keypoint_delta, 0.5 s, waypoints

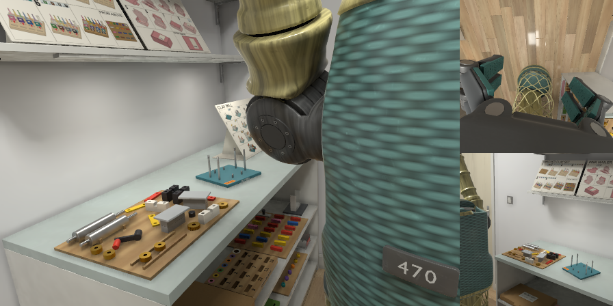R -18 121 -110, 0 100 0, -68 0 73, 112. Base. Camera 395, -2 24 97, 100 7 0

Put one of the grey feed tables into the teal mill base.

R500499501499500500499500500 B499500400
